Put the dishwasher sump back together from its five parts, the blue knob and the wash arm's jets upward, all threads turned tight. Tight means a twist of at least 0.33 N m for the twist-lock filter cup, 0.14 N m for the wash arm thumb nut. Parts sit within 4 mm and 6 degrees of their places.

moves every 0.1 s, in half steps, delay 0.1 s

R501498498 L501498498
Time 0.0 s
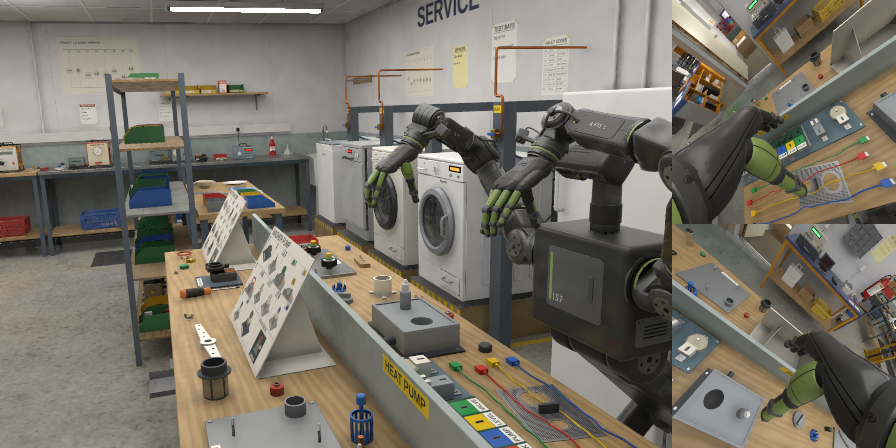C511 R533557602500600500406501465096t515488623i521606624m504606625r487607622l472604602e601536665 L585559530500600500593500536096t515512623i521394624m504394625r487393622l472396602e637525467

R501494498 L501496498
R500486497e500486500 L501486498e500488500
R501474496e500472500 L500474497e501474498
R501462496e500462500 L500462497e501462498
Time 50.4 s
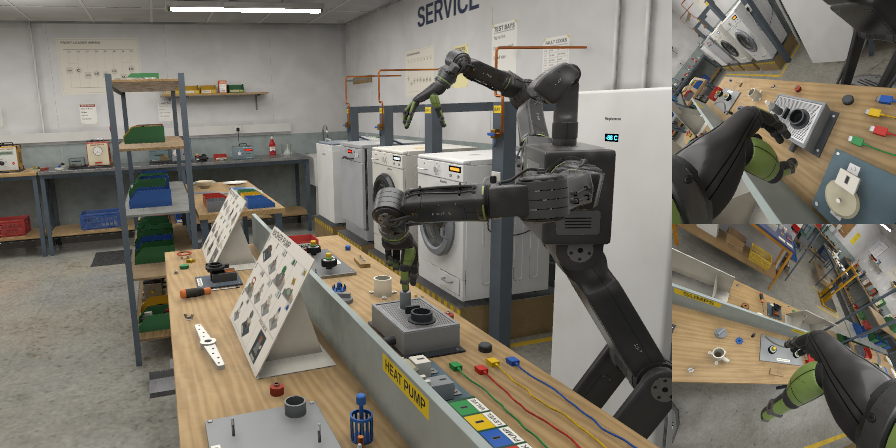C511 R571516726501600500401501512096t515488623i521606624m504606625r487607622l472604602e661494751 L536597564501600502477502403032t515477624i523430625m506430626r490460566l479461559e596543518

L471498419499422502500e551502473
L471498419498424499500e546500479
L470498420498424499500e542498483
L471498419497424500500
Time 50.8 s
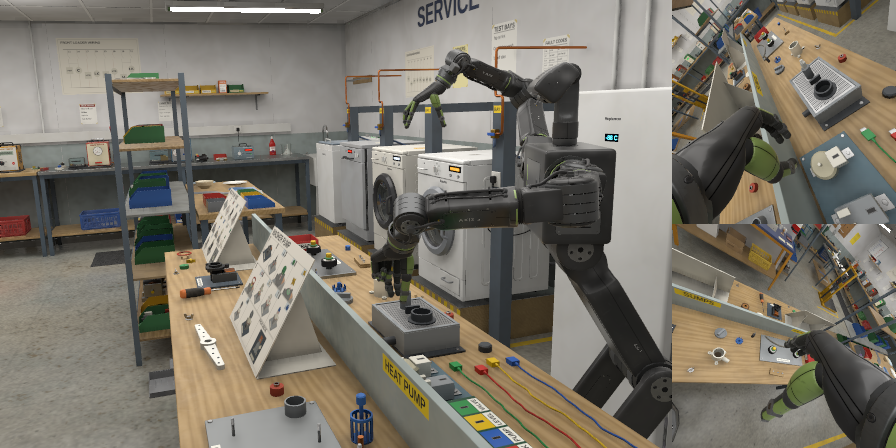C511 R571516726501600500401501512096t515488623i521606624m504606625r487607622l472604602e661494751 L529597546501600502534501406032t515477624i523430625m506430626r490460566l479461559e607544512

L470496420499422502500
L470498420499422502500
L471498422499424502500
L471496422497424500500
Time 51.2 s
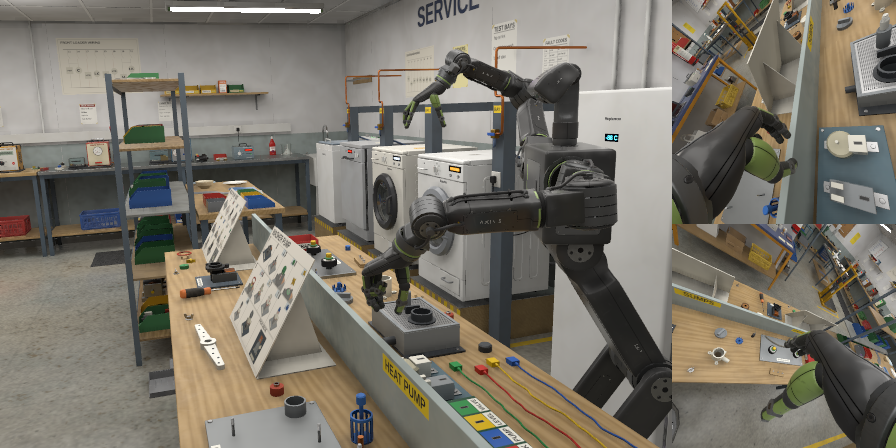C511 R571516726501600500401501512096t515488623i521606624m504606625r487607622l472604602e661494751 L522597529500600502580501440032t515477624i523430625m506430626r490460566l479461559e614545509

L470496420497422500500
L470498420497422500500
L471498422497422500500
L472500425497422500500
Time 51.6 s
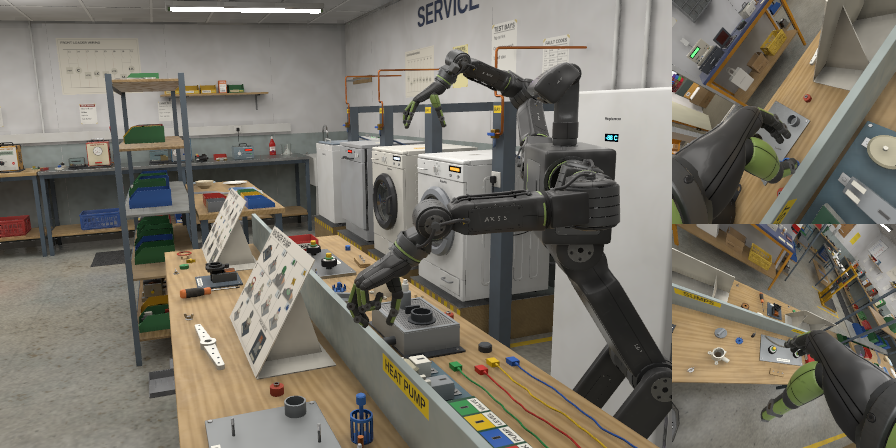C511 R571516726501600500401501512096t515488623i521606624m504606625r487607622l472604602e661494751 L514597511500600501600500494032t515477624i523430625m506430626r490460566l479461559e615545509

L474508431497424500500e462486515
L476516441496424499500
L480526452496422499500
L485540462497422500500
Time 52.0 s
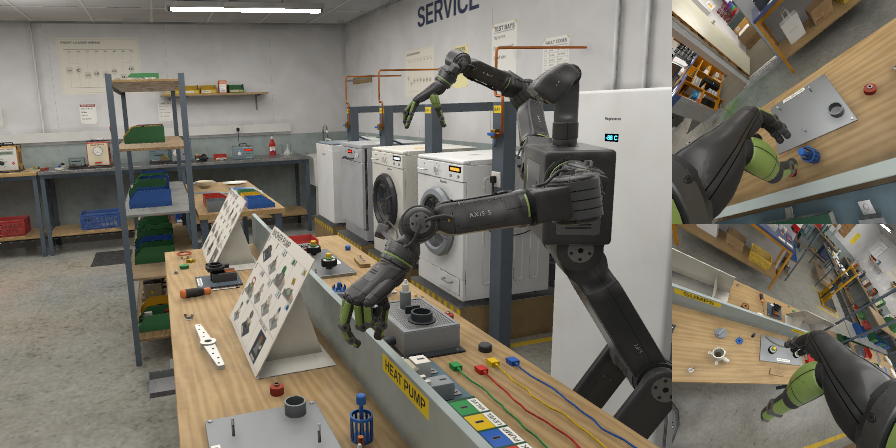C511 R571515726501600500401501512096t515488623i521606624m504606625r487607622l472604602e661494751 L508600497500600501587500549032t515477624i523430625m506430626r490460566l479461559e608543512

L490550474497424500500
L494556485498428499500
L498550493497444500500e442510538
L500536500497460500500
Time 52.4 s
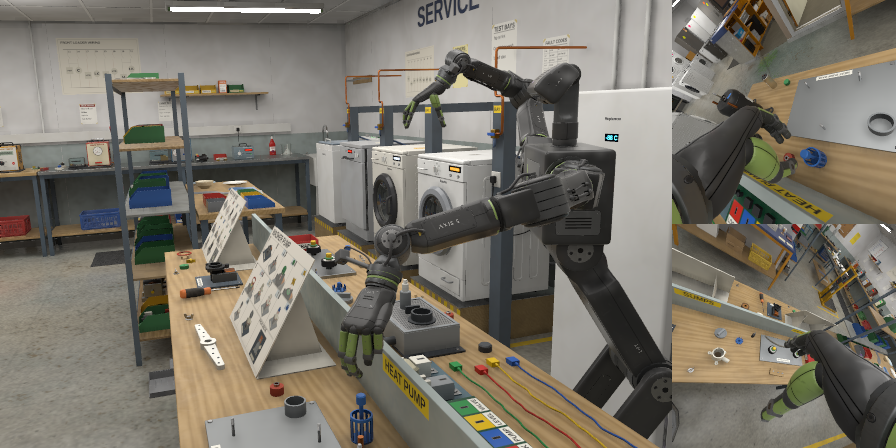C511 R571516726501600500401501512096t515488623i521606624m504606625r487607622l472604602e661494751 L506612491500600501549499587032t515477624i523430625m506430626r490460566l479461559e595545519

L503516503500478500500
L505504504500494500500
hold
hold
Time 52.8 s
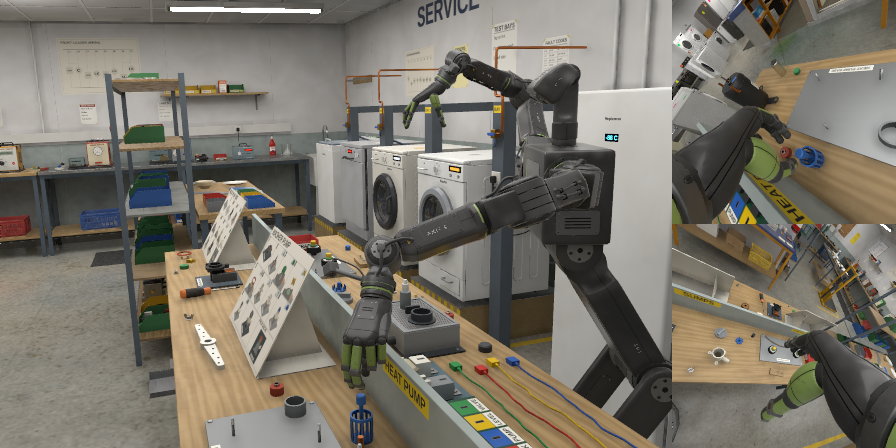C511 R571516726501600500401501512096t515488623i521606624m504606625r487607622l472604602e661494751 L506616491500600500537500593032t515477624i523430625m506430626r490460566l479461559e590546523

hold
hold
L500496503
L500496503
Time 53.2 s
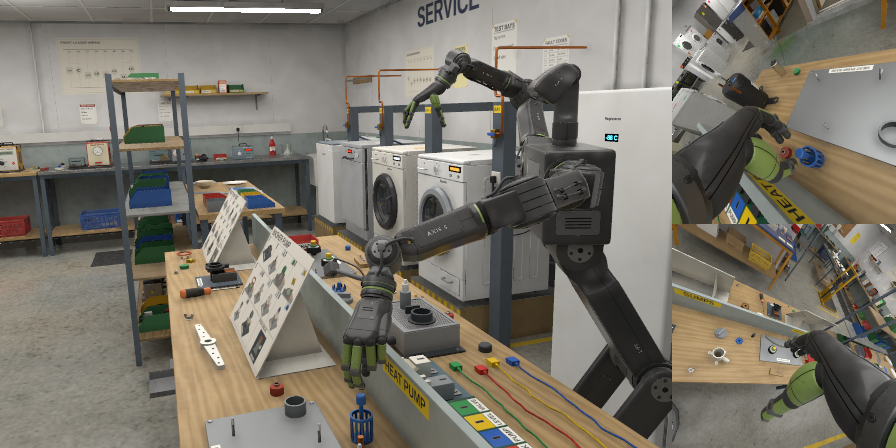C511 R571516726501600500401501512096t515488623i521606624m504606625r487607622l472604602e661494751 L506616491500600500537500593032t515477624i523430625m506430626r490460566l479461559e590546523

hold
hold
L502512504
L501526506
L501530506
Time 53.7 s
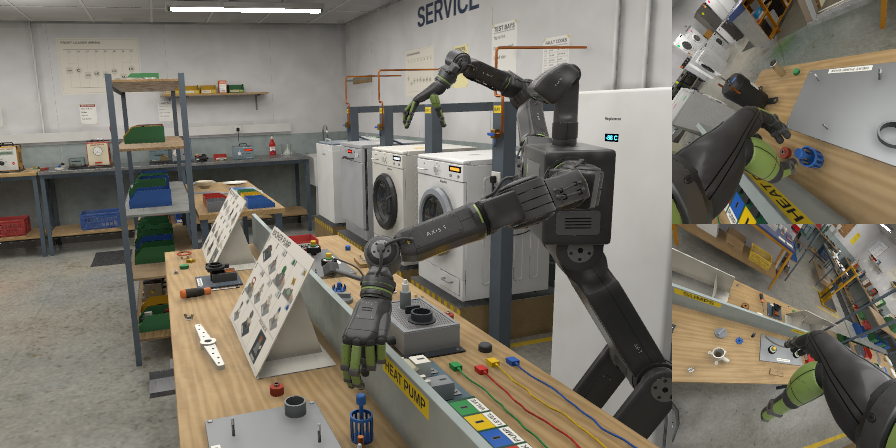C511 R571516726501600500401501512096t515488623i521606624m504606625r487607622l472604602e661494751 L506617492500600500537500593032t515477624i523430625m506430626r490460566l479461559e589546523

L501526506
L502524504
L502520501t500496501i500505500m500506500
L503512500
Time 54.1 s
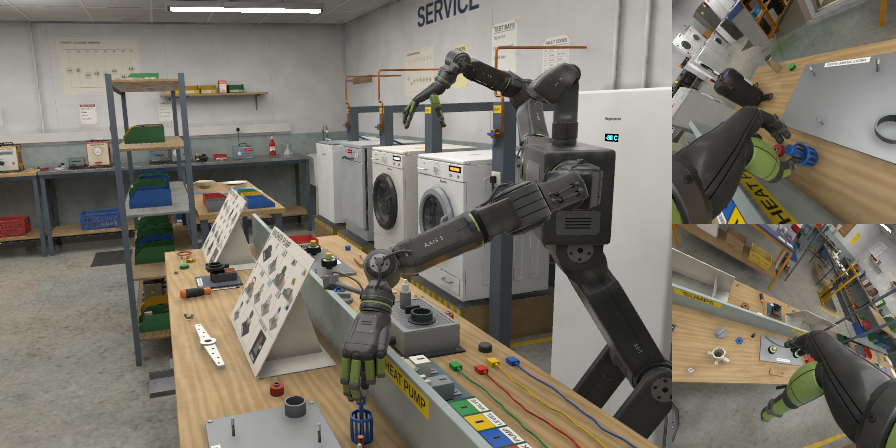C511 R571516726501600500401501512096t515488623i521606624m504606625r487607622l472604602e661494751 L505624492500600500537499593032t515477624i523430625m506430626r490460566l479461559e588549524

L502502501500502500500t500496500i500505500m500506500
Lt500494500i500505500m500506500
L502496501499498502500t500494500i500505500m500506500
L504496501499500502500i500505500m500506500
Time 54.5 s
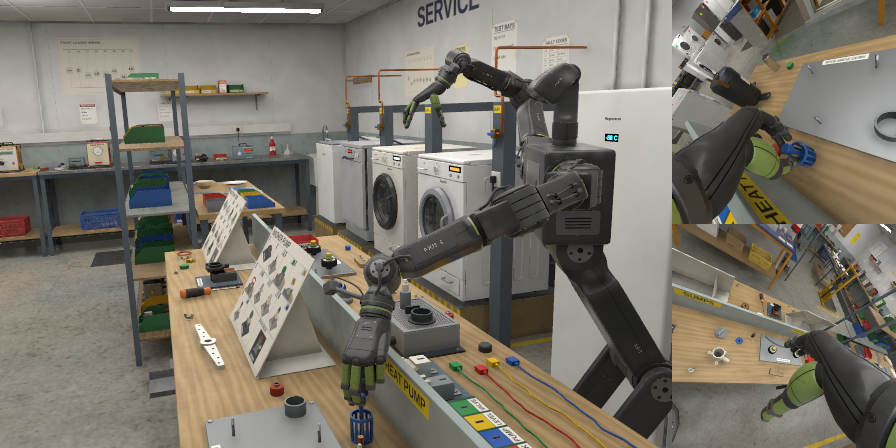C511 R571516726501600500401501512096t515488623i521606624m504606625r487607622l472604602e661494751 L505626492500600501538499592021t515472624i523435625m506437626r490460566l479461559e587551525

Lt500495500i500505500m500506500
L503498500500500500500t500500499i500505500m500501499
L502498501500498500500i500505500
Li500506500
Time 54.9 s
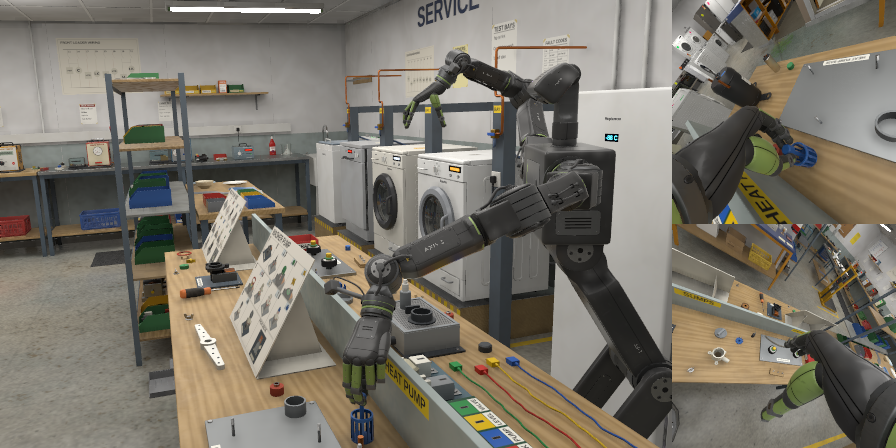C511 R571516726501600500401501512096t515488623i521606624m504606625r487607622l472604602e661494751 L505626492500600500538500593012t515469625i523442626m506441627r490460566l479461559e587550524

L502496501500498500500t500497499i500501499m500502499
Lt500492499i500502499m500504499r500500499l500500499
Lt501487497i499503498m500506498r500500497l500500497
Lt501490498i499503499m500504499l501500497
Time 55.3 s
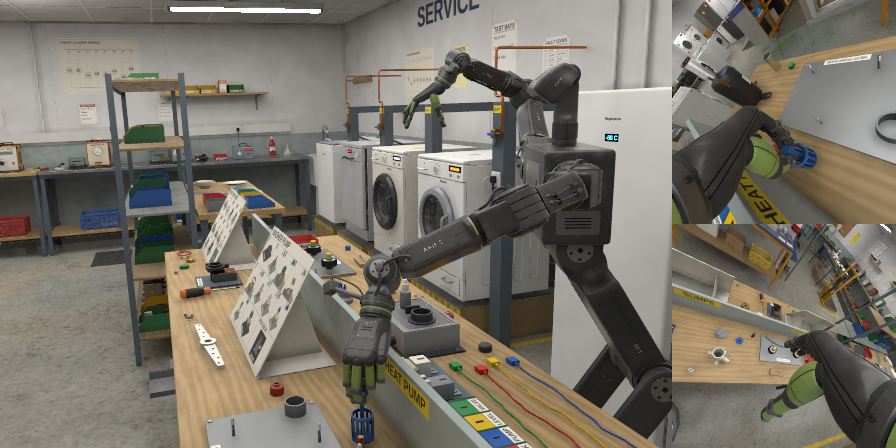C511 R571516726501600500401501512096t515488623i521606624m504606625r487607622l472604602e661494751 L505626492500600500537500593012t515469624i524444625m506441625r490460566l478461559e587551525

Lm500505498r500500497
Lr500500497l501499498
L504498501l500500498
Lm499505498r500500497l500500498
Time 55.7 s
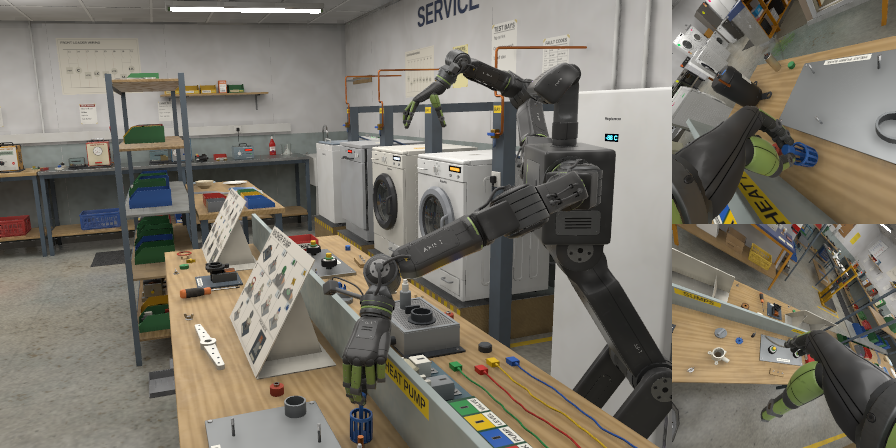C511 R571516726501600500401501512096t515488623i521606624m504606625r487607622l472604602e661494751 L505626492500600500537500593010t515468624i524443626m507441626r490460562l479460556e587551525

Lr500500497l500500498
hold
Lr500499498l500499498
L502482501
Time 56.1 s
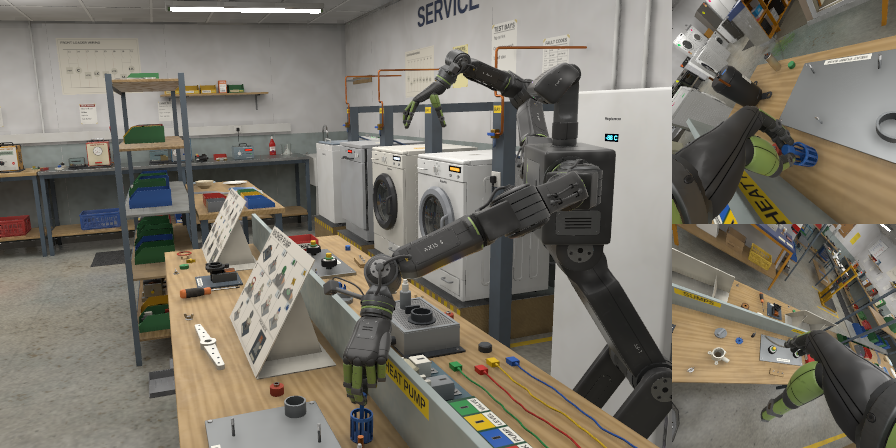C511 R571516726501600500401501512096t515488623i521606624m504606625r487607622l472604602e661494751 L505626492500600500537500593010t515468624i523443626m506441625r490460559l479460553e587550525

L502456501500502500500
L502424501500510500500t500492498r499499499l500499499
L503394503500518500500e530458476
L503376505500524500500e538450477
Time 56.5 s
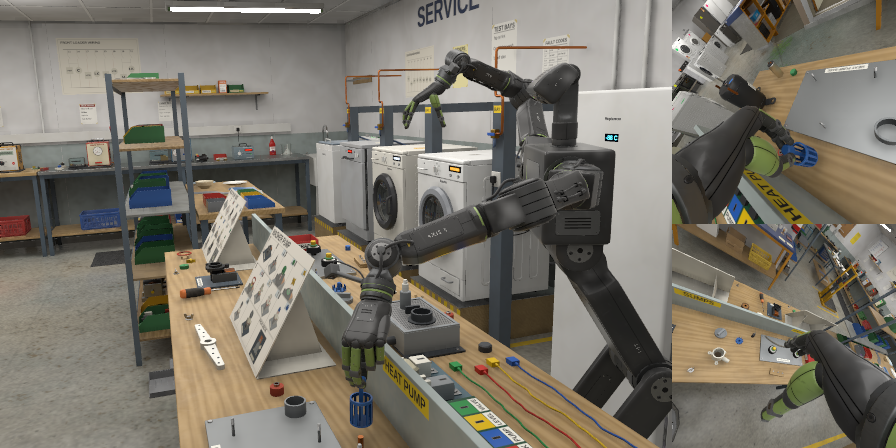C511 R570516726501600500401501512096t515488623i521606624m504606625r487607622l472604602e661494751 L505615492500600500541500591010t515468624i523443626m506441625r490459558l478459552e590547522

L504372508501528498500r500499499
L510380526501532498500
L521394553503536500500
L532420581502536501500t501491497i499504498m500506497r500499499
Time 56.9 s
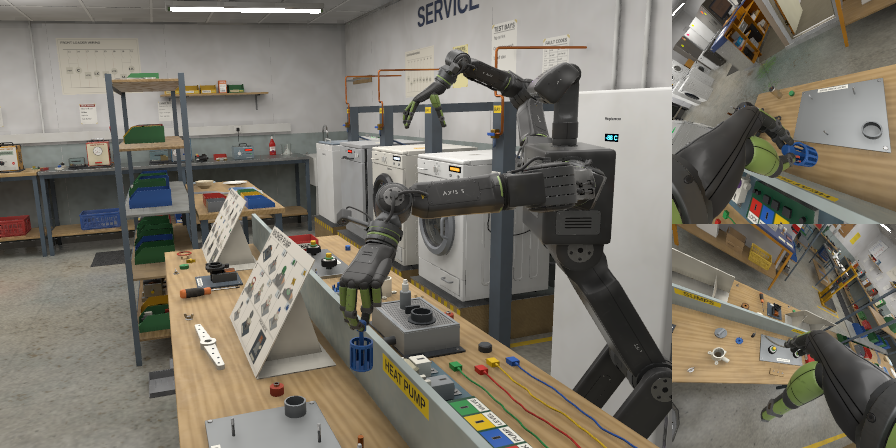C511 R571516726501600500401501512096t515488623i521606624m504606625r487607622l472604602e661494751 L507588496500600500560500580010t515468624i523443626m506441625r490458557l478458551e598538517

L541452604500534500500t501490497i499505498
L548478618501532498500t501489497m500507497
L550494622501530498500e533506486
L548498623501528498500e523502491
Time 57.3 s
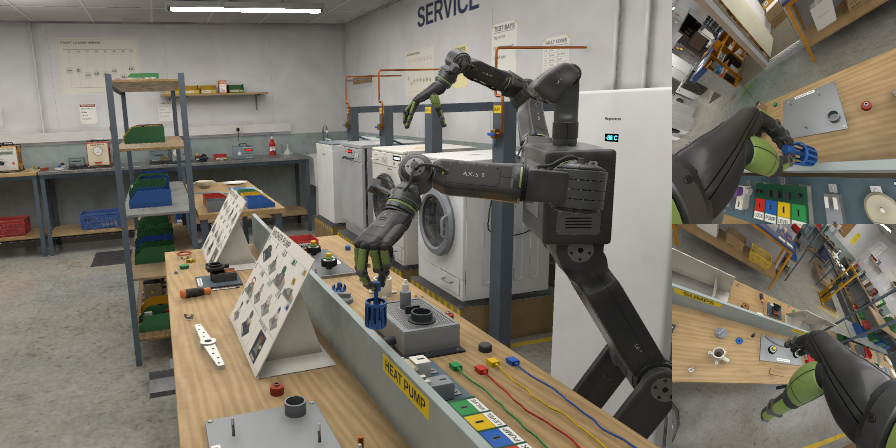C511 R571516726501600500401501512096t515488623i521606624m504606625r487607622l472604602e661494751 L516579517500600500578500562010t516468624i523444625m506442625r490457556l478458551e609538511

L548500623503528500500e515502494
L548500623503528500500
L550500622503528500500
L550500622503528497500
